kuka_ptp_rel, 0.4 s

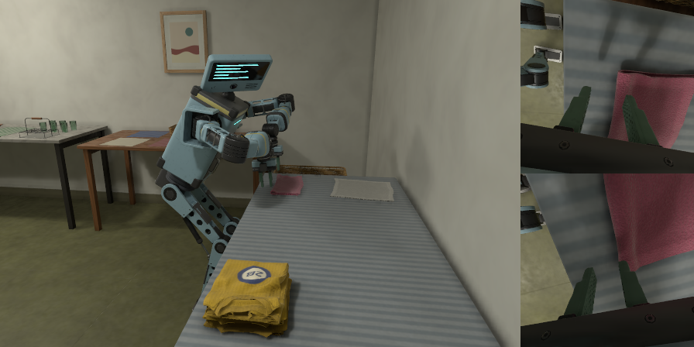R joints 111 56 -96 141 70 -85 -4, 355 -209 827, 11 0 -99, 99 1 11, 30. L joints 131 15 -110 123 -95 71 13, 358 24 840, 8 0 -100, 99 -8 8, 42. Torso joints 369. Base. Camera 603 -1878 1388, -16 94 -29, 99 16 -1

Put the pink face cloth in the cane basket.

R: PTP_REL {A1 2.35, A2 0.84, A3 2.48, A4 -1.52, A5 6.55, A6 -1.29, A7 -3.11}
L: PTP_REL {A1 1.29, A2 -0.18, A3 2.82, A4 -2.91, A5 5.03, A6 1.37, A7 -14.69}
L: GRIP(48.3)
